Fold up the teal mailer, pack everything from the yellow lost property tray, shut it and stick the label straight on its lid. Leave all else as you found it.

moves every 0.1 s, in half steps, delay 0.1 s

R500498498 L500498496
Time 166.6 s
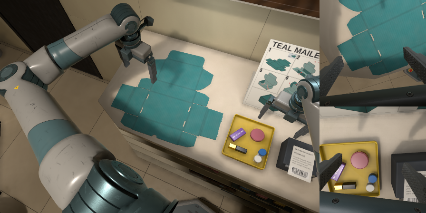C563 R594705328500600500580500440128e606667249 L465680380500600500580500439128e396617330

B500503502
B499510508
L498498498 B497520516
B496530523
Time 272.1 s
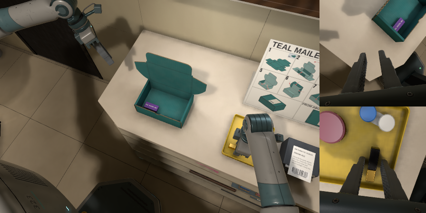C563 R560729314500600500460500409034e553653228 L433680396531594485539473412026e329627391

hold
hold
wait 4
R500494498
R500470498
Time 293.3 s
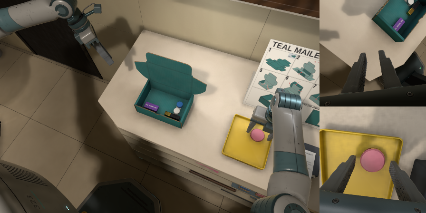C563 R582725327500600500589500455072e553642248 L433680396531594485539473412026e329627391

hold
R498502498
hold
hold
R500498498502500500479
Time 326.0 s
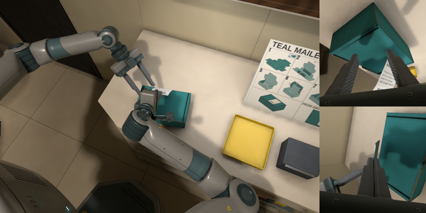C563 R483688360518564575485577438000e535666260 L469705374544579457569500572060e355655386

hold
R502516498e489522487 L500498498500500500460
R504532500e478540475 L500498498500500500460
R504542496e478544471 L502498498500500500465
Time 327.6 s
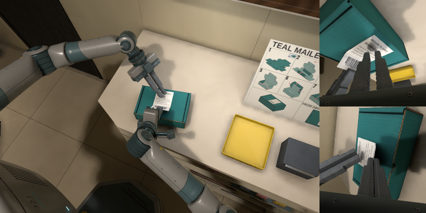C563 R482708353518564575485577438000e527683243 L486709369544579457570500572011e372659384

L504520496
L500516498
R498496498500500500500
hold
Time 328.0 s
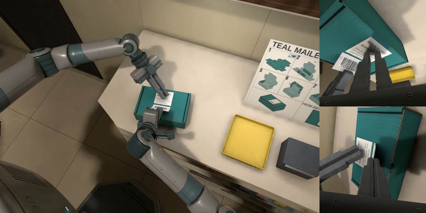C563 R482709353518564574485577437000e527683243 L488711369545578457570500572010e374660383

hold
R500500500
hold
hold
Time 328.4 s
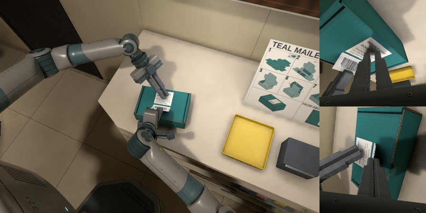C563 R482709353518564574485577437000e527683243 L488712369545578457570500572010e374660383

hold
R500498498500500500518
hold
hold
hold
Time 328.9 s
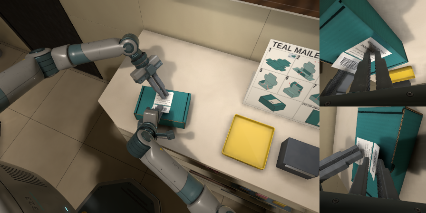C563 R482709353518564574485577437018e527683243 L488712369545578457570500572010e374660383

R500498498
hold
R502498498
R501486486
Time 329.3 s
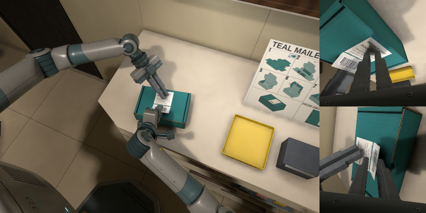C563 R482709353518564574485577437018e527683243 L488712369545578457570500572010e374660383

R500472472
R516468473492498499500
R537474485482494497500e541452515
R557488510472488496500e552432533
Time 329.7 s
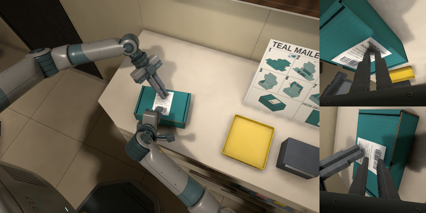C563 R482705349518565574486576436018e529683242 L488712369545578457570500572010e374660383

R568504527464486496500e551424545
R571514539462486497500e540428551
R567516542464486496500e530434554
R551522537474490498500
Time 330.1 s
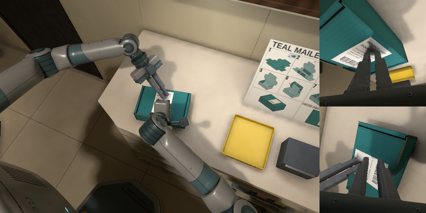C563 R493705353515578561493562422018e537670249 L488712369545578457570500572010e374660383

R532532530484494499500
R513536517
R505532508
R500522500
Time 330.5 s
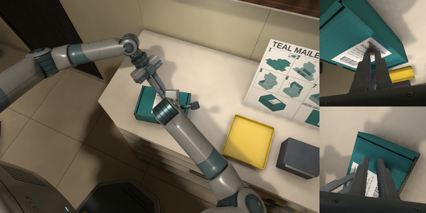C563 R500710359513585551497552415018e538666254 L488712369545578457570500572010e374660383

hold
hold
L500510494
L497508488
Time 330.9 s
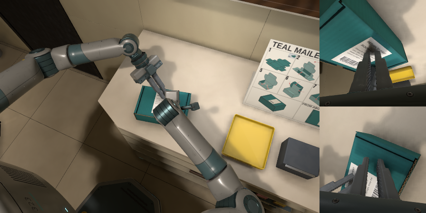C563 R500712359513585552497552415017e538667254 L488712369545578457569499572010e374660383

L494506472
L489508453
L485508433
L483508427
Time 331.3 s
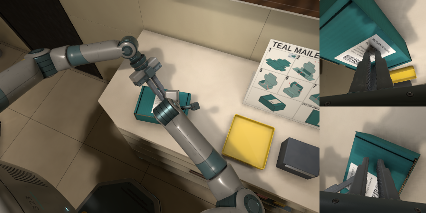C563 R500712359513585551497552415018e538666254 L487712365545579458569499572011e372661383

L485508425
L485508431
L491506451
L494506468
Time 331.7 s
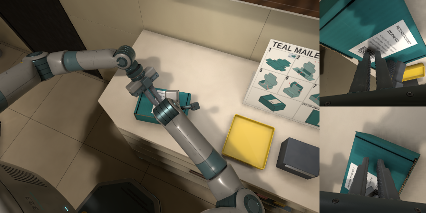C563 R500712359513585551497552415017e538666254 L484712354545579459569499573011e369663382

hold
hold
hold
R502482502 L500478496
R508456497e513476507 L494450496
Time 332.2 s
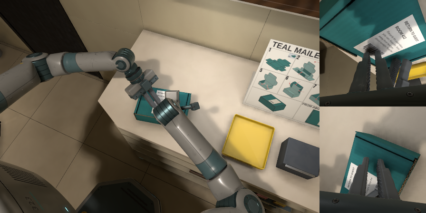C563 R500712359513585551497552415017e538666254 L483712352545579458569499572011e368664381

R521434491e526462498 L478428498
R533430478 L460428497
R527450480 L464452494
L480476497
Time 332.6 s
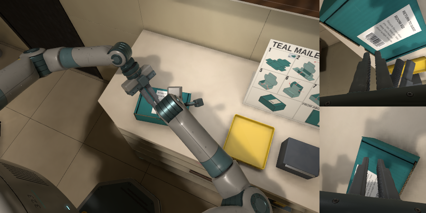C563 R504703358513585551497552415018e542661254 L480703352545579457569500572011e366660384

L494494498
hold
R500500498
hold
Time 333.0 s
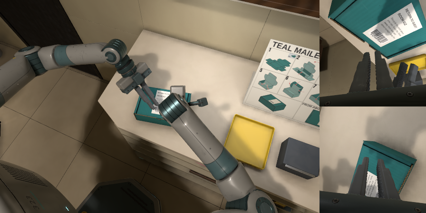C563 R506700356513585551497552415018e543660252 L478700352544579457569500572011e364658385

hold
R498498496
hold
hold
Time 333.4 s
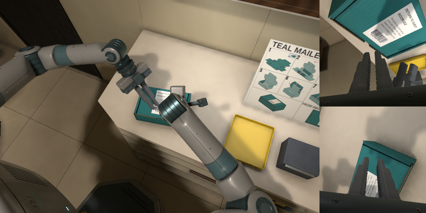C563 R505700356513585551497552415018e543660252 L478700351544579457569500572011e364658385

R517486481496494504540 L470486508502500502540
R537474461491490509540 L441474516502500502540
R558460444487484511534 L414460526502500502538
R564454436483482513500 L404456527502500502500e415458514
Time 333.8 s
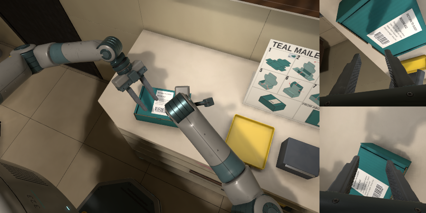C563 R510698352508587549499549413059e546658249 L472697354544579458569500572051e360657386

R562456438483482513500 L404458529502500504500
R556460446485484511500 L414462526502502504500
R536474463491490509500 L443476516
L472488506
